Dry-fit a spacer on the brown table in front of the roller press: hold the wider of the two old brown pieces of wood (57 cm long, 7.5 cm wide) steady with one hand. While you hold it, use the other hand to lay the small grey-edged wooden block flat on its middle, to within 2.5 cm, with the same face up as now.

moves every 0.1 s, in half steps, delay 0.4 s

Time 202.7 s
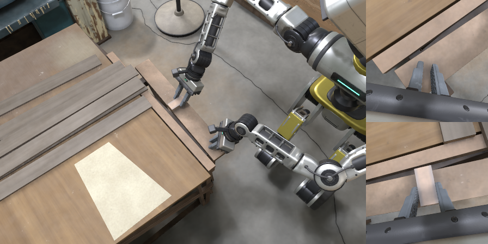C561 R480773429455583466440500580034e533679492 L512776382450586509517500598016e598731335

R500504500500500500531
hold
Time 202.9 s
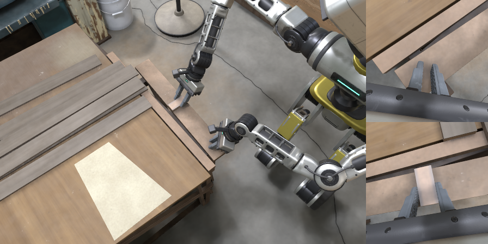C561 R481775429455583466440500580034e533680492 L512776382450586509517500598016e598731335

hold
hold
R498498501500500500504
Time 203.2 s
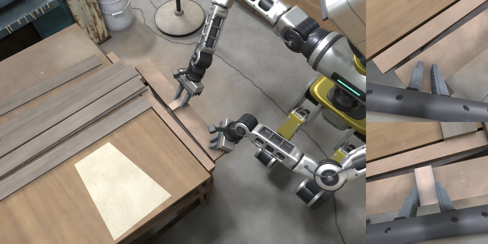C561 R481775429455583466440500580034e533680492 L512776382450586509517500598016e598731335

R498494501
R500486500500500500512
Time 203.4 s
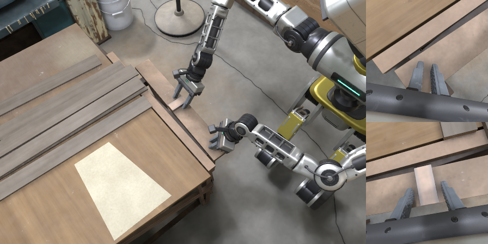C561 R481776429455583466440500580065e533681492 L512776382450586509517500598016e598731335

R502470499
R504456502500500500512 L500504500
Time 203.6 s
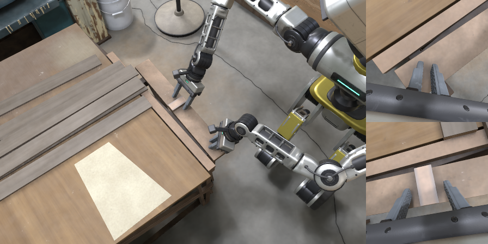C561 R481776429455583466440500580065e533681492 L512776382450586509517500598016e598731335

R506444506 L502486499
R511436510500500500511 L504460499501500497540
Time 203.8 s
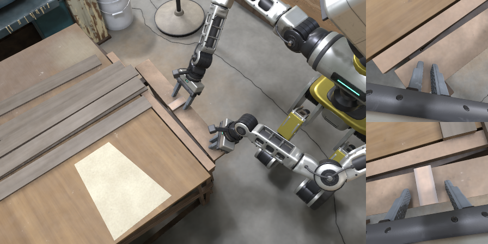C561 R481775430455583467440500580069e533680492 L512776382450586509517500598016e598731335

R518432512 L511428498500500500540
R522436515499500498506 L518410495500500500540
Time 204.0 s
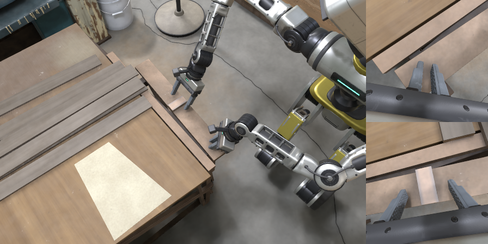C561 R481772430455583467440500580081e534677492 L512776382450586509517500598016e598731335

R523440516e540424476 L527406494500500500540
R524446518502500499500e540432476 L532412494500498500540
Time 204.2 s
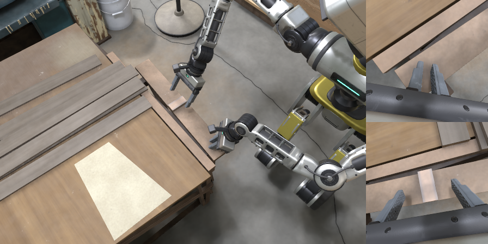C561 R481766430455583467440500580093e535669490 L512776382450586509517500598016e598731334

R520460516e532448476 L530430495499500498522
R513476508500500500500e521466481 L524454496
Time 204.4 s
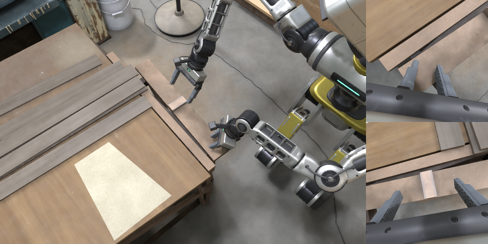C561 R483760431455583467440500580104e539660488 L513770382451587509517500598034e597728332

R505490504e510484489 L512478497
Re502496496
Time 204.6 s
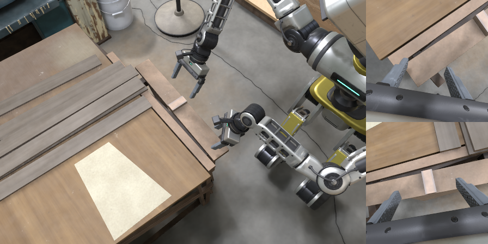C561 R485753433455583466440500580110e543651486 L515760381450586509517500598073e596724329

R500502500
hold
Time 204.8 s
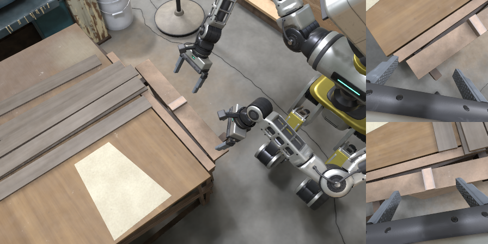C561 R488747435455583467440500580110e547645483 L520749380451586509517500599110e596722327

hold
hold
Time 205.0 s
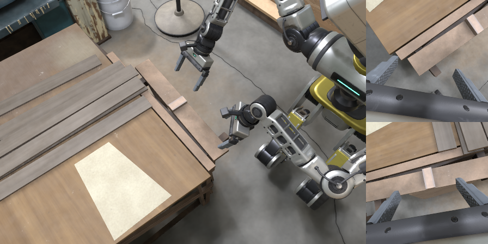C561 R489745436455583467440500580110e549643482 L521746380451587508517500598110e596721326

hold
hold
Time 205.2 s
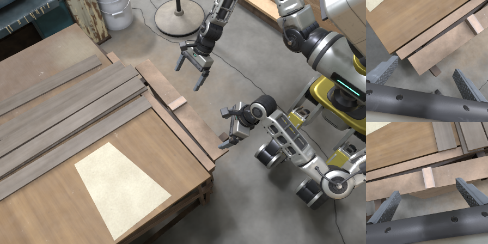C561 R489745436455583467440500580110e549643482 L521746380451587508517500599110e596721326

hold
hold
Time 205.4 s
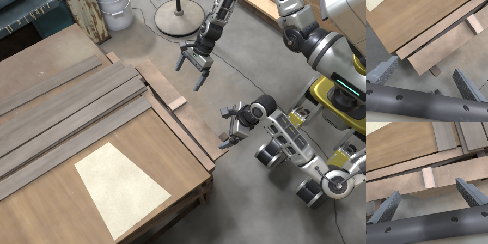C561 R489745436455583467440500580110e549643482 L521746380451587508517500598110e596721326

hold
hold
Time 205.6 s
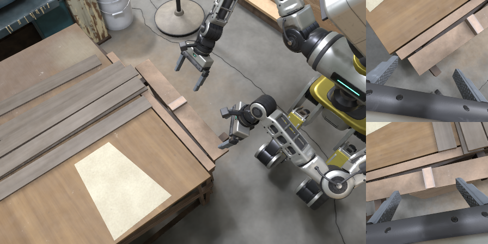C561 R489745436455583467440500580110e549643482 L521746380451587508517500598110e596721326

hold
hold
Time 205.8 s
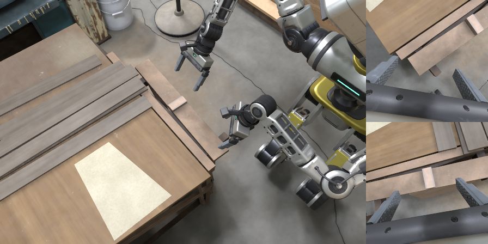C561 R489745436455583467440500580110e549643482 L521746380451587508517500598110e596721326

hold
hold
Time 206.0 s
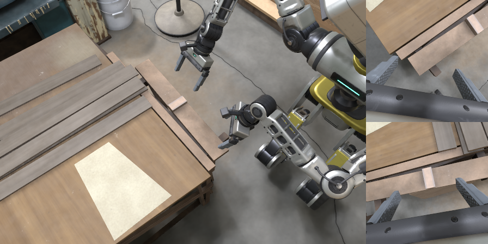C561 R489745436455583467440500580110e549643482 L521746380451587508517500598110e596721326

done
